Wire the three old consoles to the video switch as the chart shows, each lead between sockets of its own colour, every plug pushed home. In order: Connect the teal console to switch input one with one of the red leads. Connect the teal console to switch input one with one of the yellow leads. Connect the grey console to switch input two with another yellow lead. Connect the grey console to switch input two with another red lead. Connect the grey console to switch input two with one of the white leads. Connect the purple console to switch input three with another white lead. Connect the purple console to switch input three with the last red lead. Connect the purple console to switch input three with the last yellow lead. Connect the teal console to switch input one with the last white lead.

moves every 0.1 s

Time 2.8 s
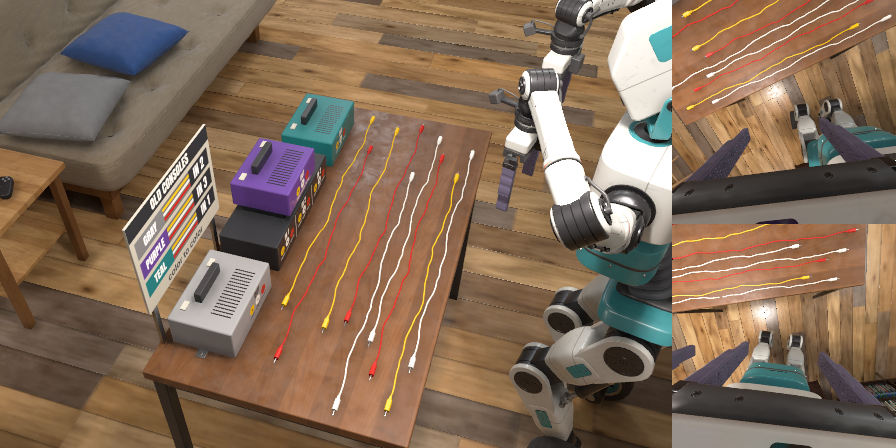C544 R626739598500600500557500582128e684685644 L596747539500600500556500583128e603700467

hold
R500498500 L500498500
R500491500e500492500 L500492500e500492500
R500483500e500483500 L500483500e500483500
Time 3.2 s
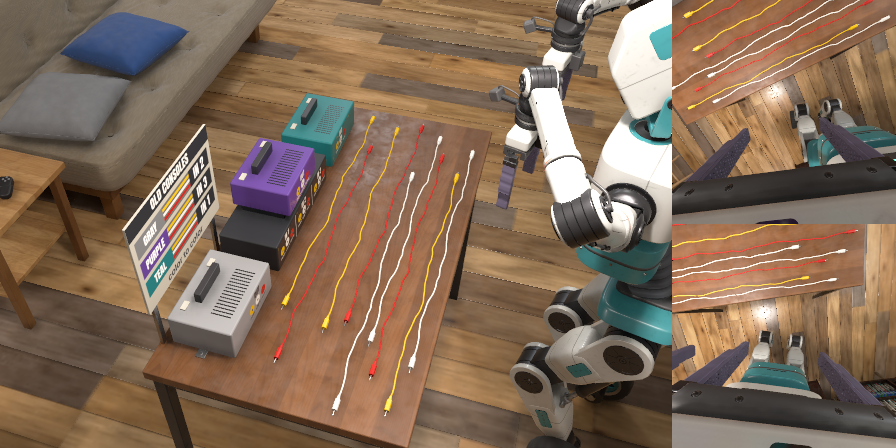C544 R626736598500600500557500582128e684684644 L596744539500600500556500583128e603699467

R500478500e500478500 L500477500e500478500
R500474500e500478499 L500474500e501477501
R500476500e500479499 L500477500e501478501
R500480500e500480500 L500480500e500479500
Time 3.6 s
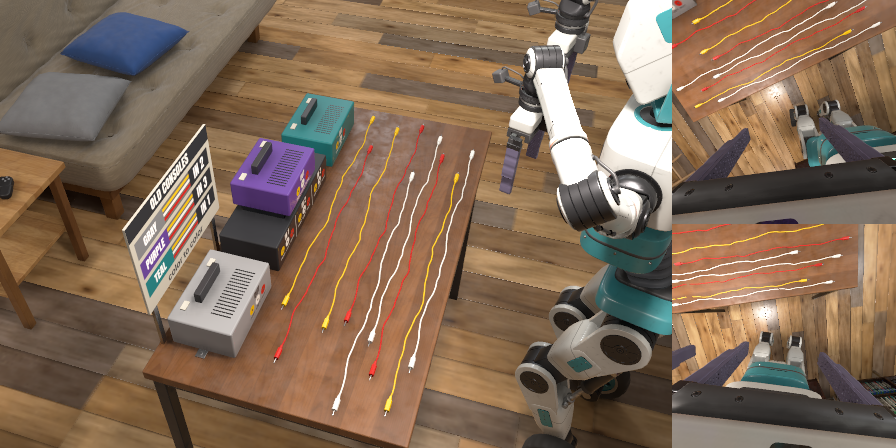C544 R626725598500600500557500582128e684674644 L596733539500600500556500583128e603689467

R500480500e500480500 L500479500e500479500
R500480500e500480500 L500479500e500480500
R500481500e500480500 L500481500e500481500
R500485500e500481501 L500485500e499482499
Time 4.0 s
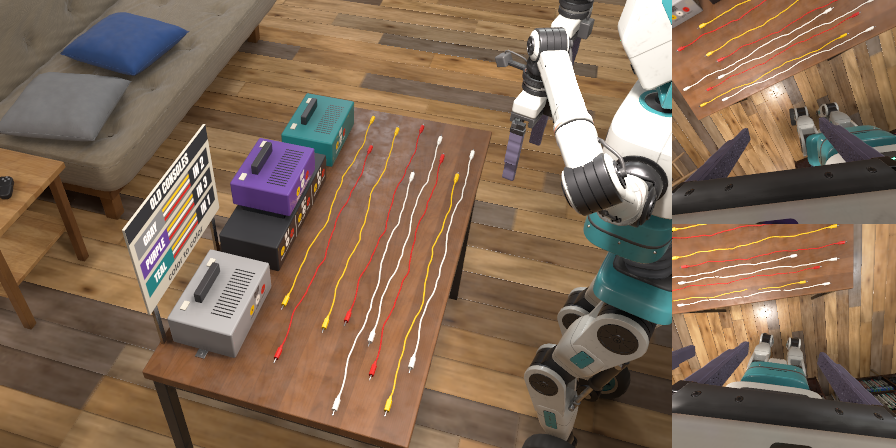C544 R626716598500600500557500582128e684665643 L596725539500600500556500583128e603680467

R500492500e500486502 L500492500e498487498
hold
hold
hold
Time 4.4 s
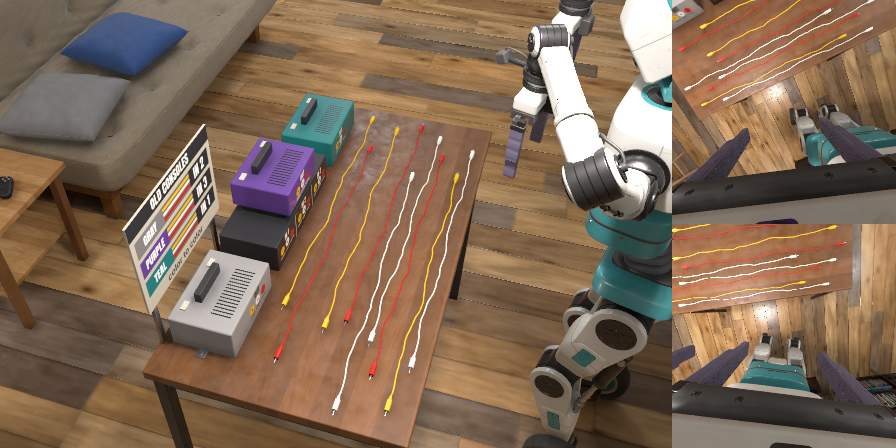C544 R626716598500600500557500582128e684662644 L596724539500600500556500583128e603677467

hold
hold
L500500500 B500500503
B500500512
B500500523
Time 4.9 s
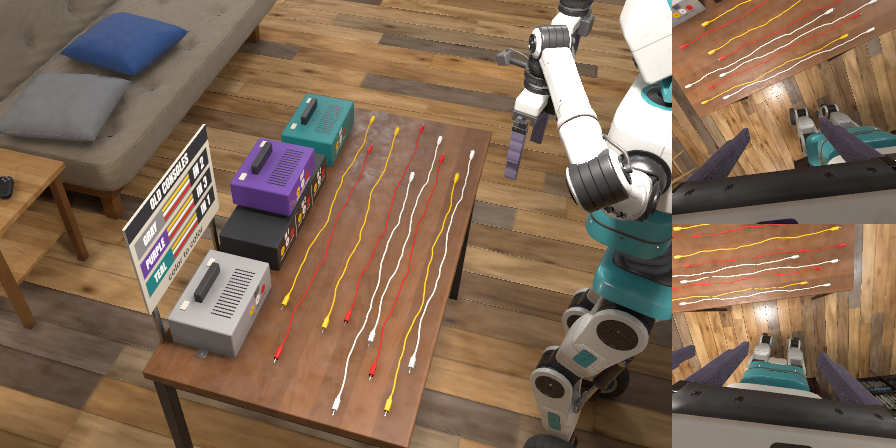C544 R625715596500600500555500584128e682662644 L597724537500600500554500584128e604677466

L500500499 B500500533
B500500542
B500500551
R500500499 L500500499 B500500560
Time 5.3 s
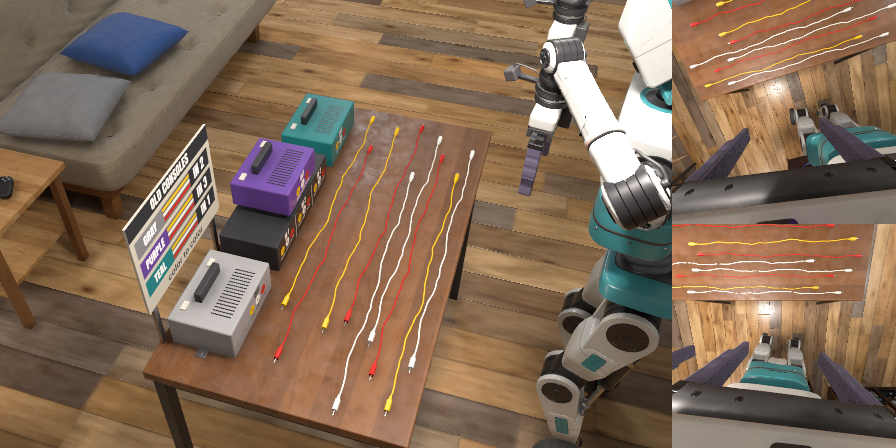C544 R621715589500600500545500590128e671662642 L599724526500600500544500590128e616677456

B500500566
B500500571
B500500575
B500500577
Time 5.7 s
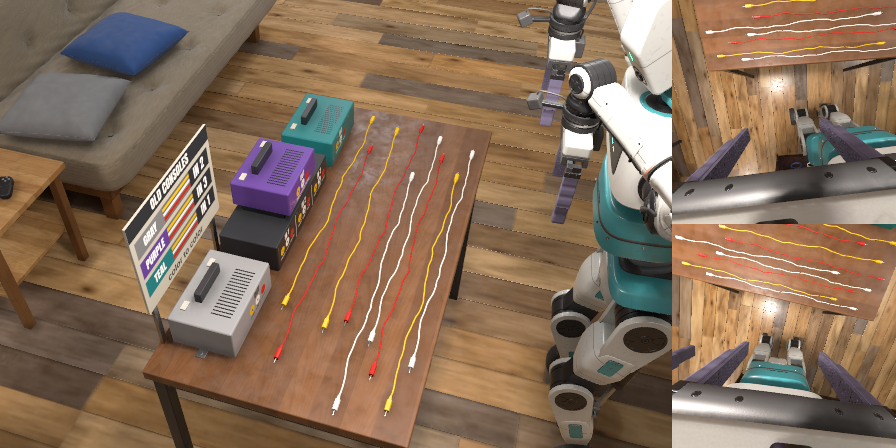C544 R614715571500600500521500598128e652662637 L609724505500600500521500598128e639677442

B500500578
B500500578
B500500576
B500500572
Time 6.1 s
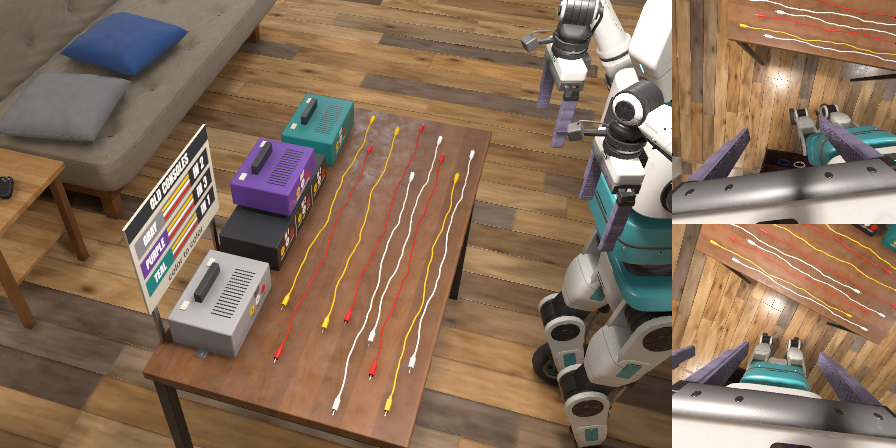C544 R612715555500600500500500600128e634662626 L621724490500600500500500600128e666677433

B500500567
B500500560
B500500553
B500500545
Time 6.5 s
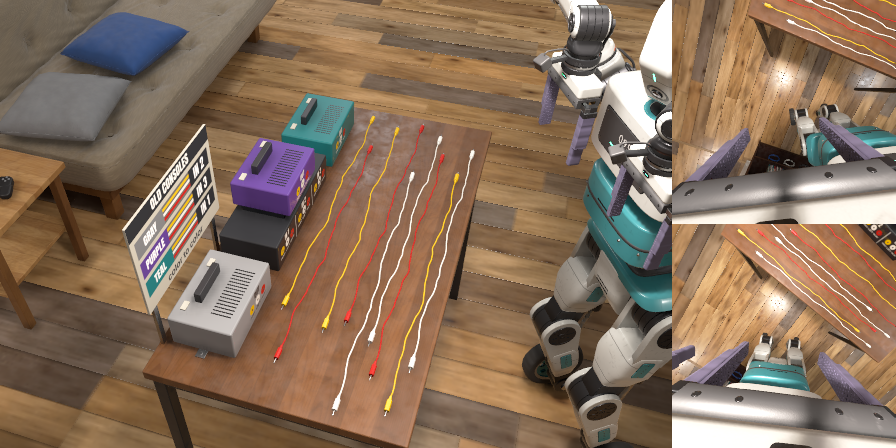C544 R614715539500600500480500598128e621662614 L635724477500600500480500598128e690677432

B500500536
B500500526
B500500515
R499500501 L499500501 B501500503
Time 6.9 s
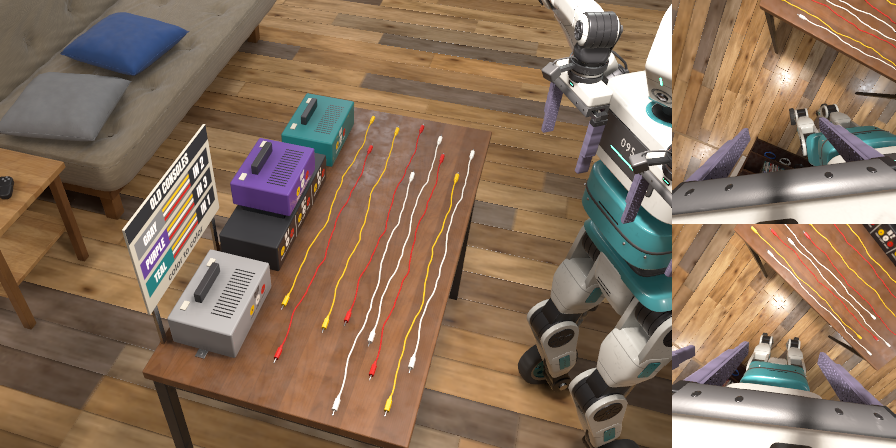C544 R615715534500600500473500596128e616662608 L641724474500600500473500596128e700677432

B506500491
R499500501 B516500478
L498500500 B526499464
B534498452
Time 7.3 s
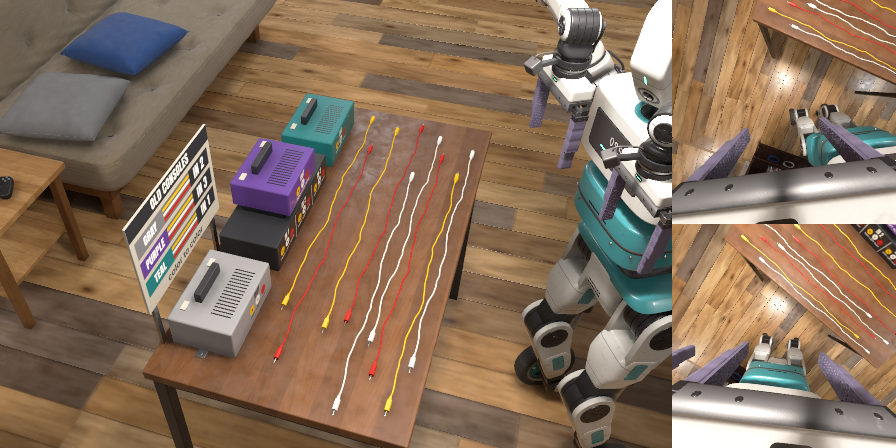C544 R606715539500600500481500598128e614662611 L626724476500600500481500598128e686677430

L497500501 B541498443
B547498435
R499500501 B551497429
R499500501 B552496427
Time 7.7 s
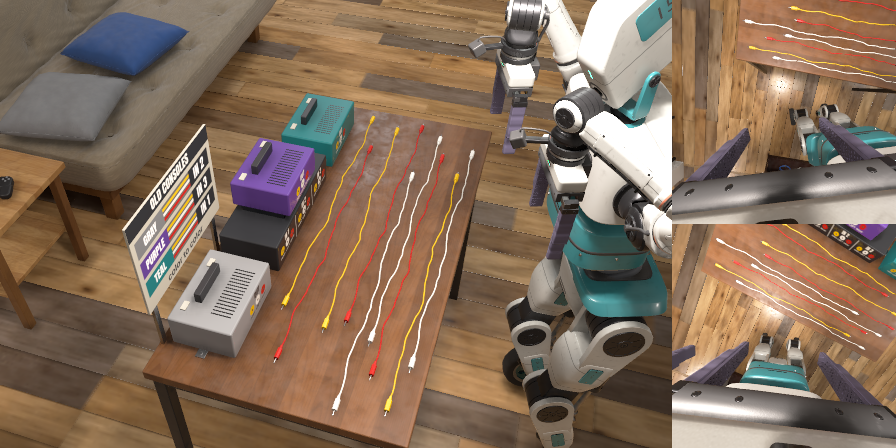C544 R583715552500600500502500600128e607662621 L591724487500600500502500600128e642677430

B552496427
B550497430
B546497435
B540498443
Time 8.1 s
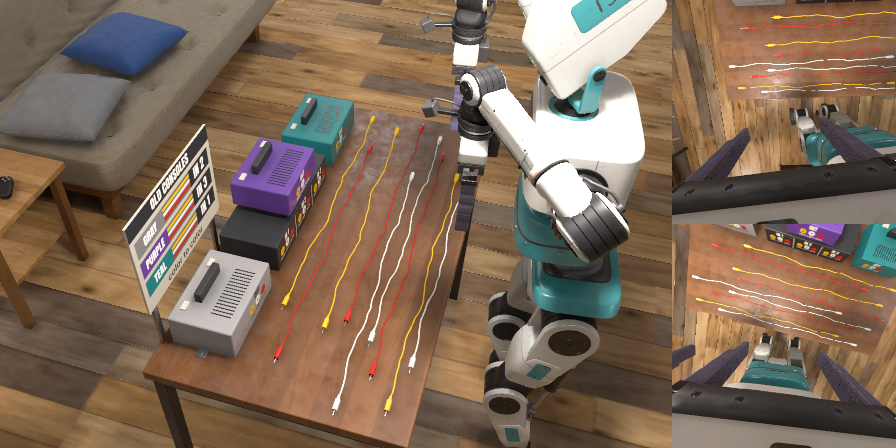C544 R564715571500600500523500597128e601662634 L557724506500600500522500597128e595677439

B533498453
B525499465
B515499478
R501500498 B506500491
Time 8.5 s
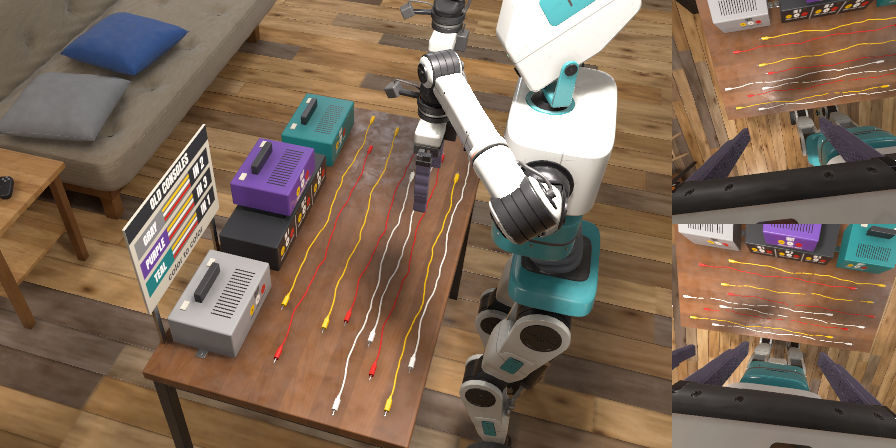C544 R557715581500600500531500595128e600662641 L544724516501600500531500595128e571677449

L502500498
hold
hold
hold
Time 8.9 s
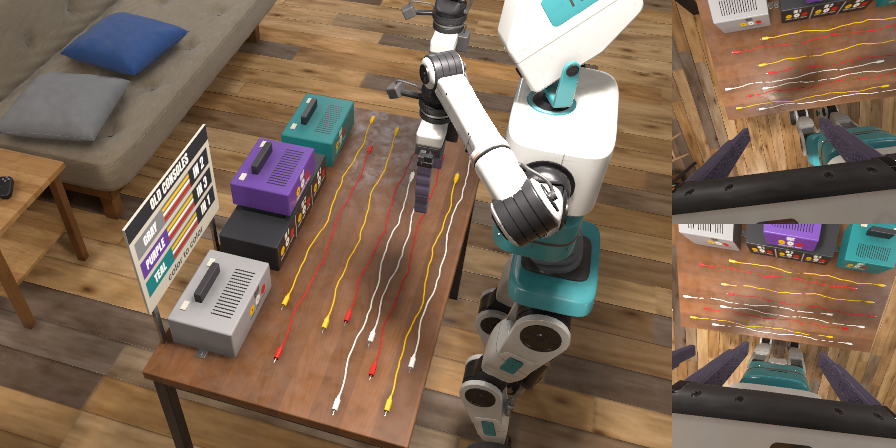C544 R557715580500600500532500595128e600662641 L545724516500600500531500595128e571677448

hold
R498499502
R493498507499502501500
R485497516497505503500
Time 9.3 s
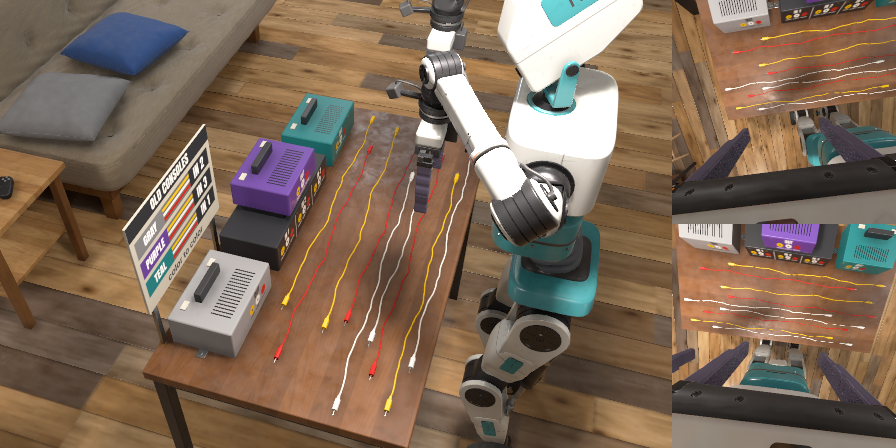C544 R555715583499600499534501594128e599662642 L545724516500600500531500595128e571677448

R478496526496507504500e500510521
R472496537496509505500e499514527
R467497547496512506500e500517532
R464500559496515506500e503521536
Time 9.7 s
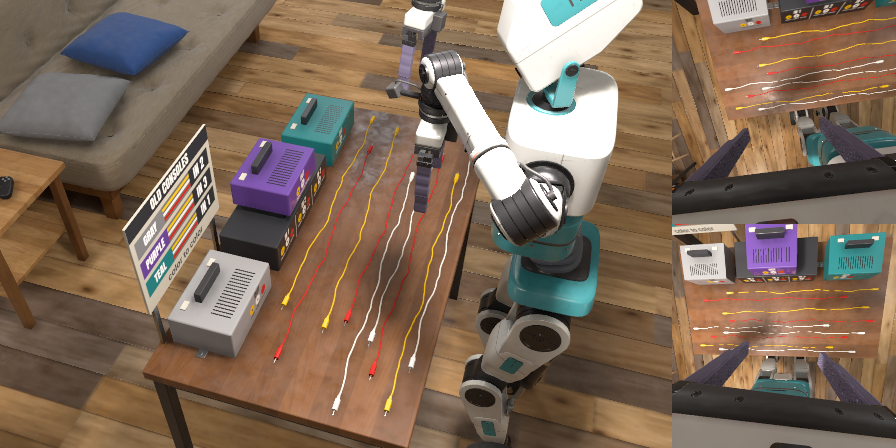C544 R542713601490599493548511587128e600668654 L544724516500600500531500595128e571677448

R464505572496518506500e506525538
R467512584497521505500e509529540
R473520595499523504500e513533541
R481529604500525503500e517536540
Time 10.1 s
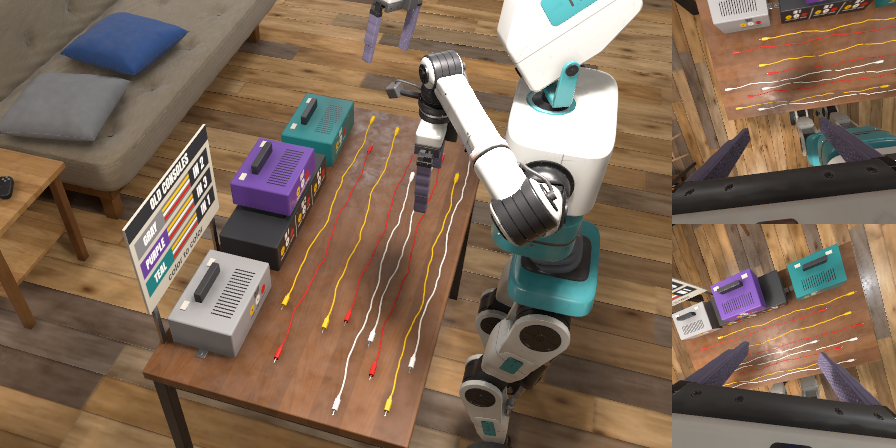C544 R529720639481598493572518567128e604681671 L544724516500600500531500595128e571677448

R493538610501527501500e522539538
R508546614503528499500e526539534
R524552614504529496500e531540530
R539556610505529494500e534539525
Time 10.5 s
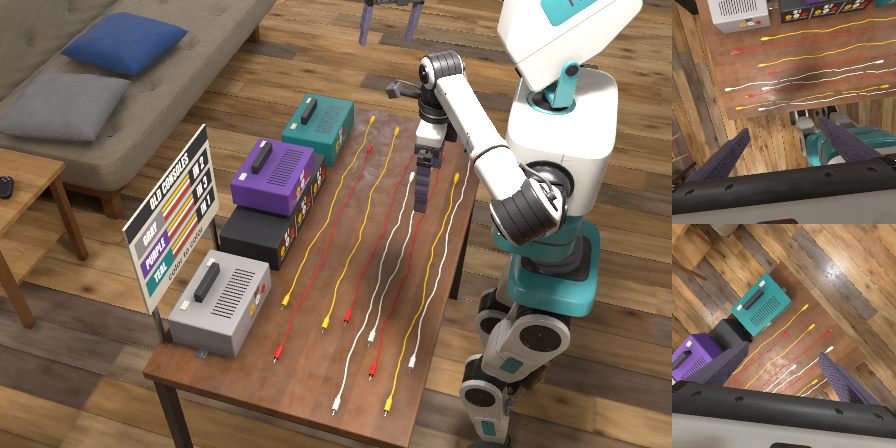C544 R536741689484599504594514531128e615698686 L544724516500600500531500595128e571677448

R552557602506527492500e536536520
R563555591506525491500e538532515
R571551578507524490500e537528511
R574545565507521489500e535526507
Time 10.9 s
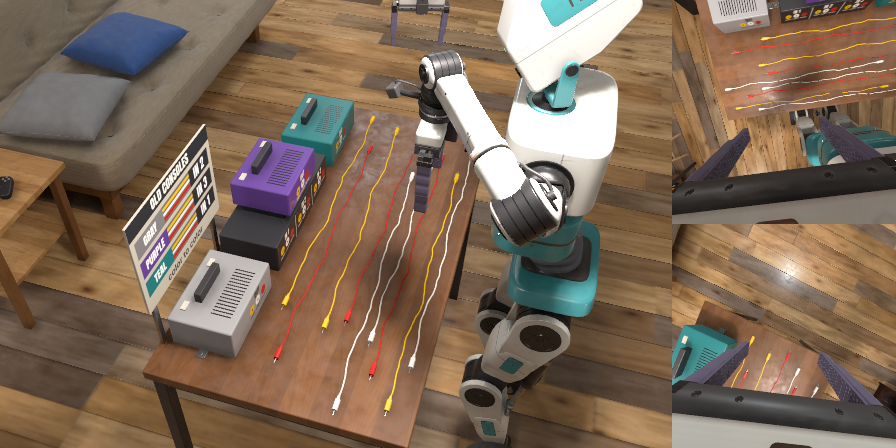C544 R565765726502599515600499494128e631713693 L545724516500600500531500595128e571677448

R571538553506518489500
R565531541505515490500
R555523530504512491500
R542515520503509493500
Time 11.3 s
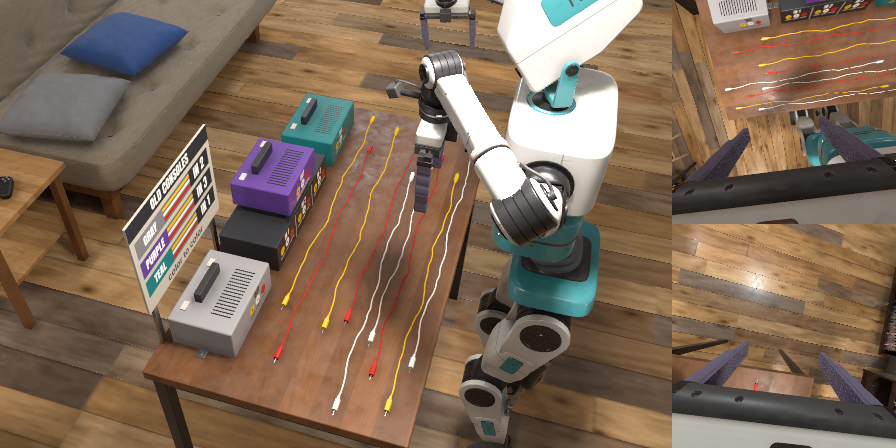C544 R592777742520596518595486473128e643720694 L545724516500600500531500595128e571677448

R526509511502506496500
R512504505
R503501501501500499500
hold
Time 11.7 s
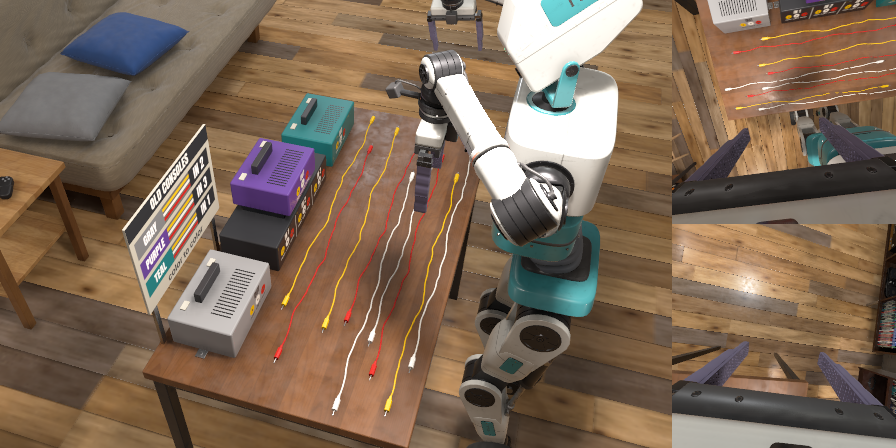C544 R597779744522596518594484469128e646722694 L545724516500600500531500595128e571677448

hold
R498500499500500500460 L500502499501500500460
R495502496500500500460 L498512497507499503460
R491504491501500500460 L495525495514497505460
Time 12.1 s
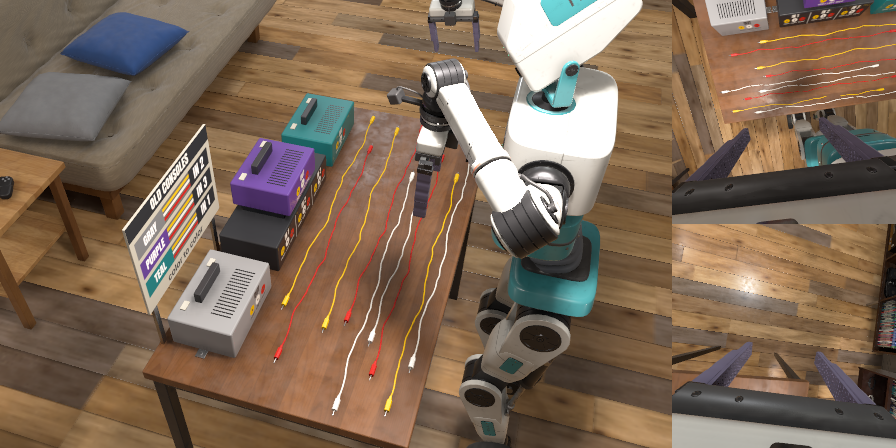C544 R595780743523596519594484469105e645721694 L544727515497600507530494595122e571681445

R486505485502500500460 L492537492516495506500
R482507482502500501460 L490544490516494506460
R479509481502500501460 L487547490514492505460
R478509479502500501467 L485548490512490504460
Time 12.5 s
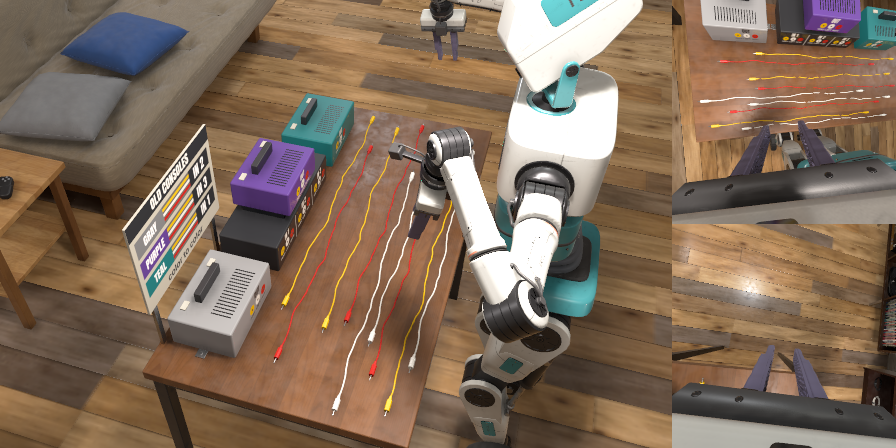C544 R588783736522595522594485469035e643722694 L540744511489595528523475594052e570715430

R476508476502500501500 L482548489510488503470
R474507474503500501500 L479547489509487502500e513586510
R472508472503500501500 L474546487507486501500e526560509
R471508469502500501500 L471544485504485500500e529541507
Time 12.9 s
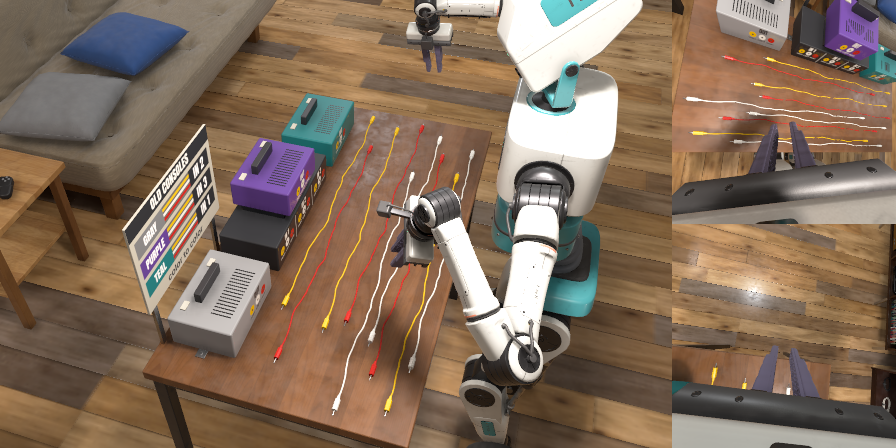C544 R575787723521594527594488468022e636721694 L529768506479590539503461592022e576753433

R469508467503500501500 L467541484503483499500e522526506
R467507466503500501500 L464538484501482498500
R467507466503501501500 L461534485499481498500
R467507466503501501500 L460529486498481498500
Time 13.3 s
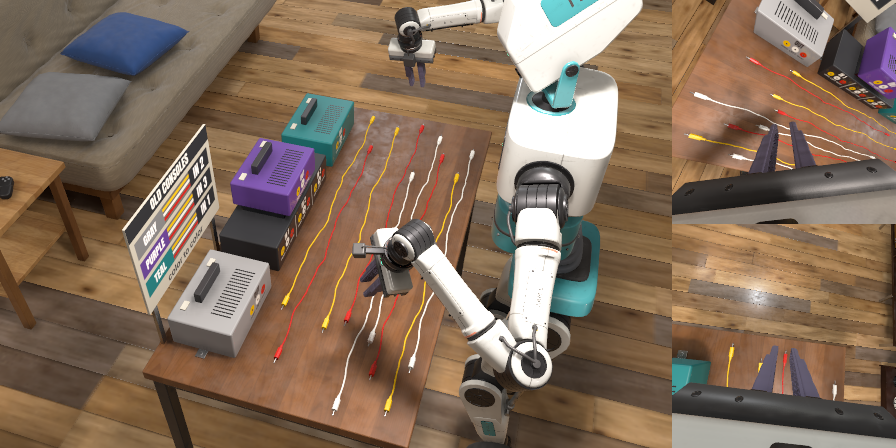C544 R561790709520593531594491467022e623720693 L513784500472590534477460589022e582760434

R469507468503500501500 L460525487496481497500
R471507470503500501500 L461521488495481497500e475475497
R474508474503500501500 L464516489494483498500e473477500
R477508477502500501500 L468513490494484498500e471483505
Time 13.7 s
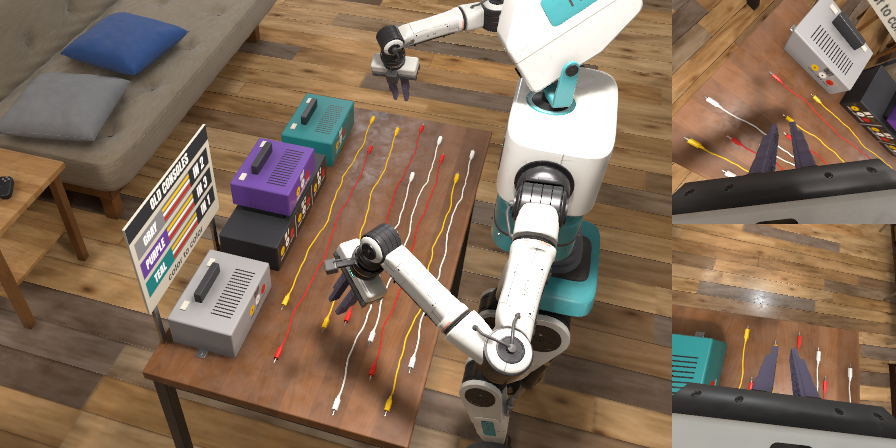C544 R549793697520591536594493466022e609720689 L499792497469593521456467583022e572750433

R479508479502500501500 L470512490493484498500e471503513
R480508480503500501500 L469512490492484498500e468519523
R480510481503499501500 L470512492491484498500e468522528
R480511482502500501500 L472512493490483499500e469519530
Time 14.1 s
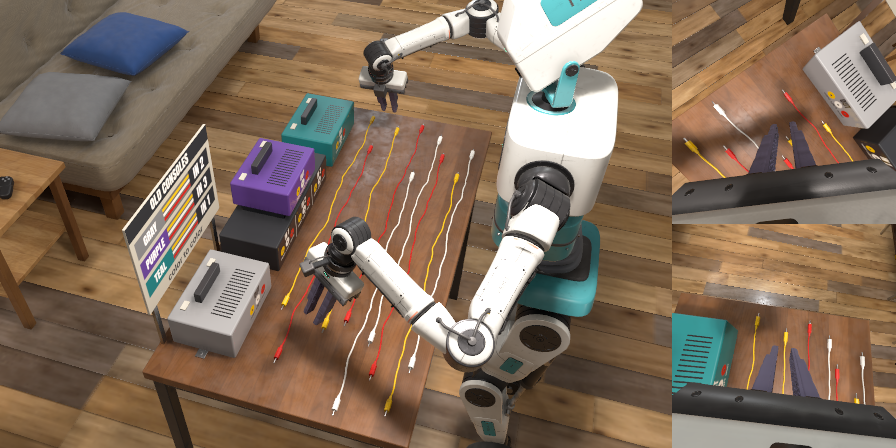C544 R539797687519590540594495466022e598721684 L484798493470595500434480572022e558756443

R482512483502500501500 L474512494489483499500
R484513485503500501500 L476513494489484499500e472507529
R485514488503500501500 L478514495488485499500e474498525
R487516489503500501500 L481515495488485500500e475494524
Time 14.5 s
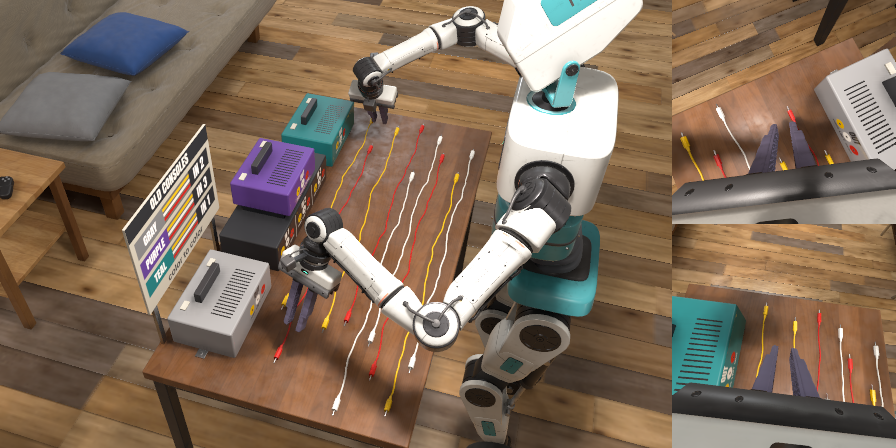C544 R532803681518588544594498465022e589724678 L474804492475594477418492557022e545759456

R488517491 L483515496488485501500e477493523
R490518493502500501500 L485516497487485501500e478493526
R491518495502500501500 L488517498489488501500e481495525
R492520496 L490519499492493501500e488497518
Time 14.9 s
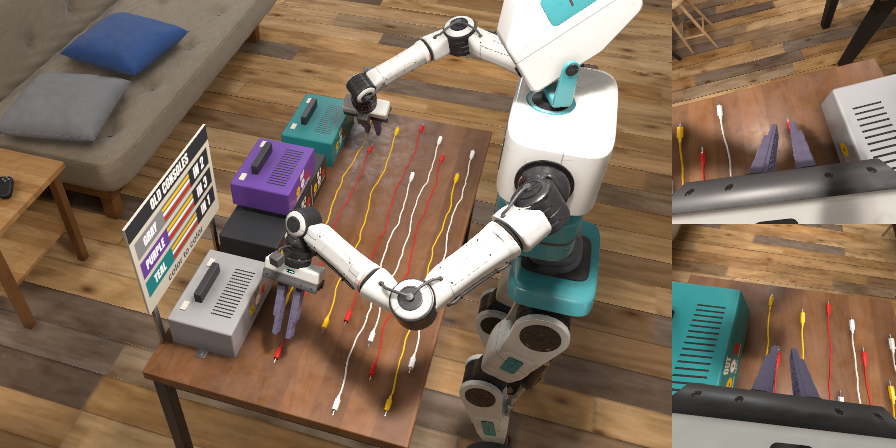C544 R528811679518587546594499465022e583729673 L468811491481588456408500540022e536756468

R494519497501499501500 L493518499496496501500e492497511
R496516499 L495515500e497498504
R498511500500500500500 L498511500e499500501
L499505500
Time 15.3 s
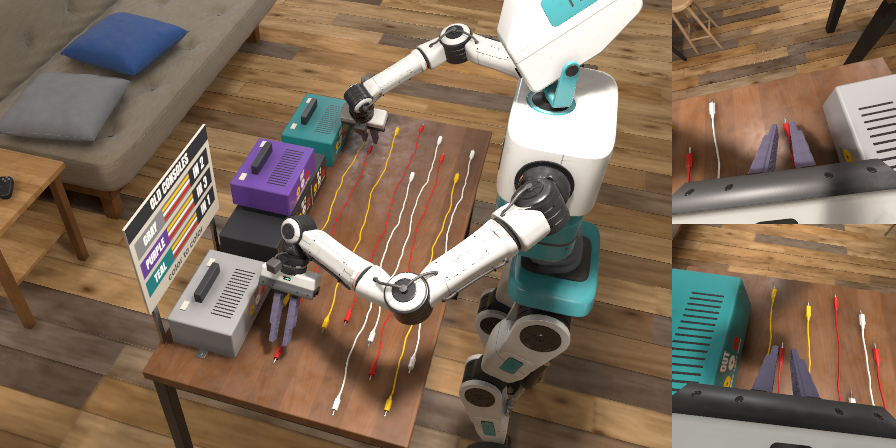C544 R526817678517587547594500465022e581733671 L466817491481587453407500537022e534756471

hold
hold
hold
hold
R499508500500499500500 L499508499500498500500e498499503
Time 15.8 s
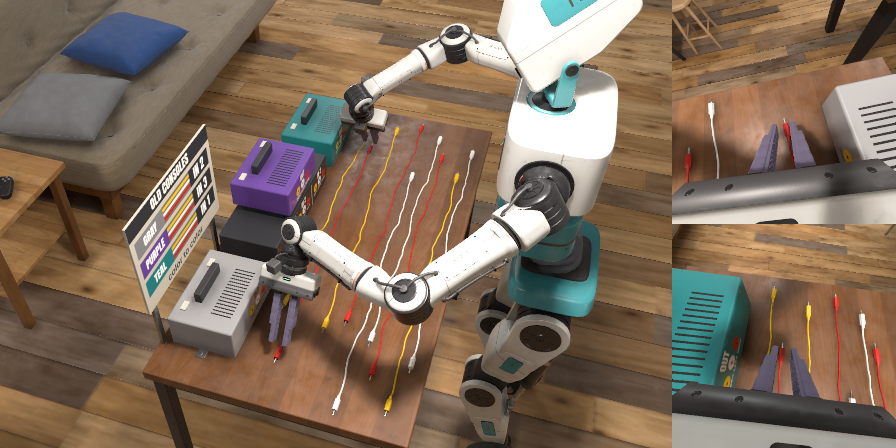C544 R526817678517587547594500466022e581733671 L466818491481587454407500537022e534756471

R498516499500498500500 L497516498500496500500e496497506
R498521499501498500500 L497520498500496500500
R499521499501498501500 L498521498500496500500
R500517500500498501500 L499517499500497500500
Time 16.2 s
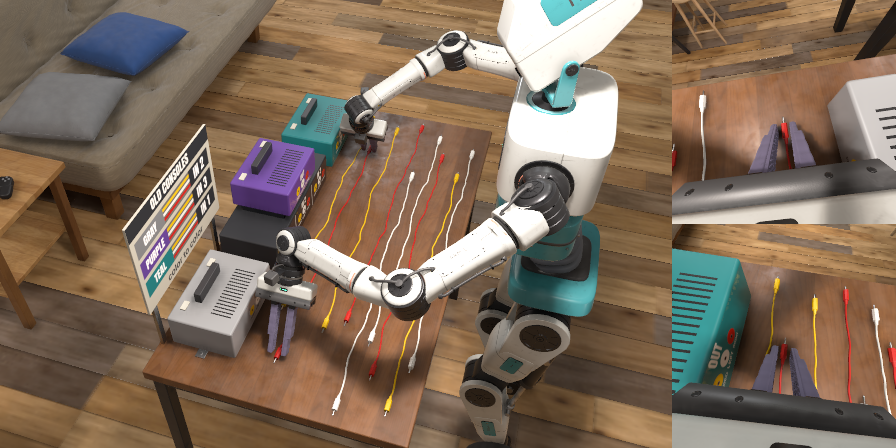C544 R526826678516586548595500468022e580737669 L464826489485587452405500531022e532756474

R500510500 L500510501
R500504500 L500504500
L500503500
hold
R500504500500500500478 L500503500500500500478
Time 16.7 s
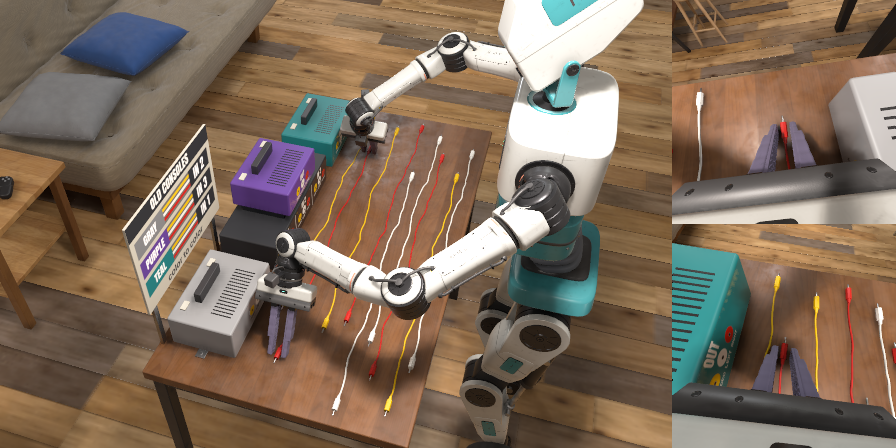C544 R526827678515586548595501469022e580738668 L464827490485586452405500531022e532757475

hold
hold
hold
hold
hold
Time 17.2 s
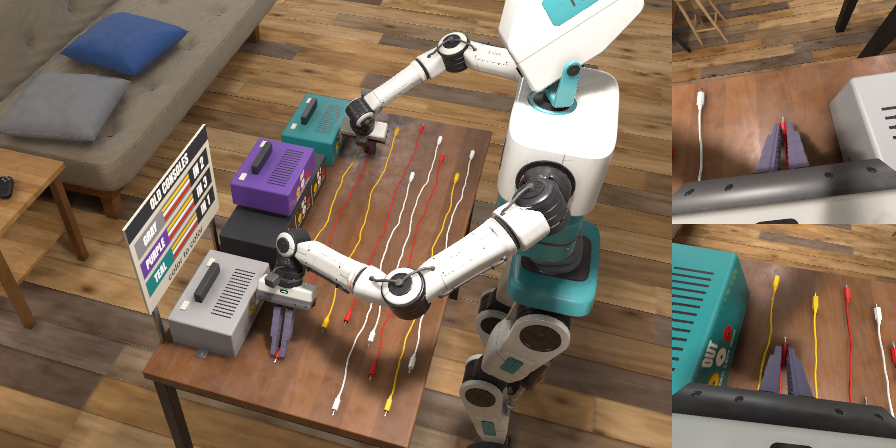C544 R526827678516586548595500469010e579738668 L465827490485586452405500530011e532757475

hold
hold
R499501500500495500500 L499500500500501500500
R499497500500489500500 L500497501500502500500
R500492500499485500500 L501491504500506500500
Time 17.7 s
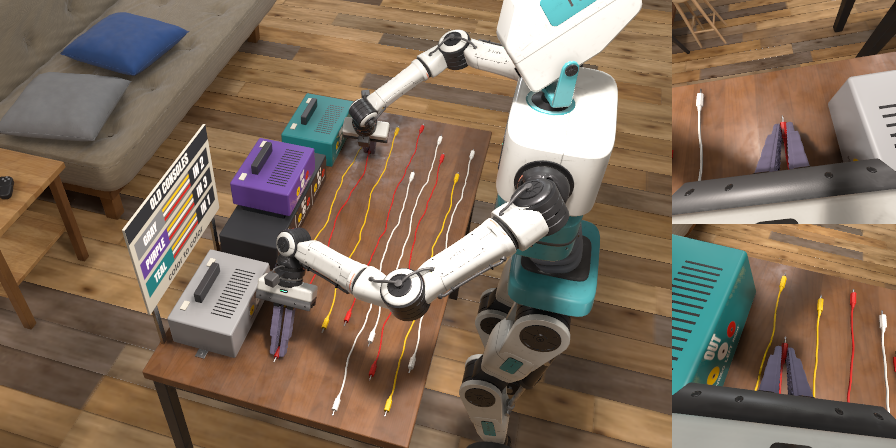C544 R526827678512586549597500477010e581737670 L465827490484586452405500532011e533757475

R502486501500483500500 L504485508500509500500
R503482500500482500500 L507482515500512500500
R503480500500482500500 L510481523500514499500
R503481500500483500500 L512481531500516499500
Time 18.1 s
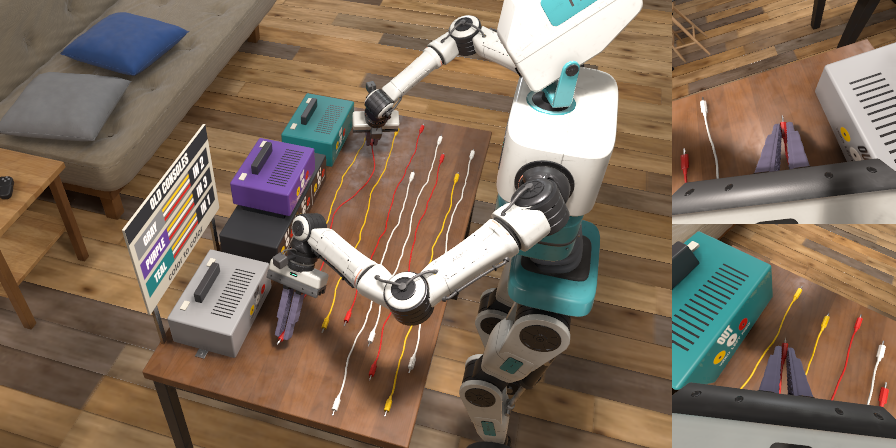C544 R527819678497586550600501504010e588731677 L468820496476586456412500548011e534755470

R503482499500484499500 L513481535500518500500
R502484500500486499500 L514483538500518500500
R502486500500488500500 L514486539500518499500
R502488500500490500500 L514488540500518499500
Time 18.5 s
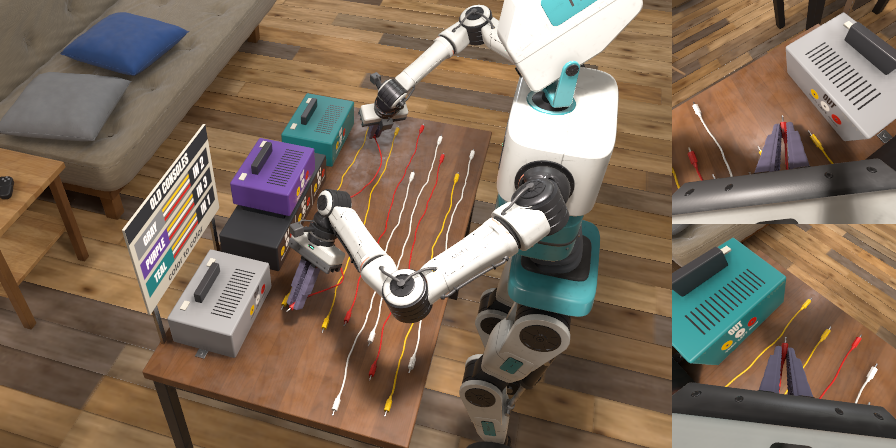C544 R528812677487586549597500526010e595726683 L474812513465586464429500571011e533753471

R502489500500492500500 L514489540500518500500e494494507
R501491501500493500500 L514491541500519500500e492491509
R500492501500493500500 L513493542500519500500e493496512
R500494501500494499500 L513494542500518499500
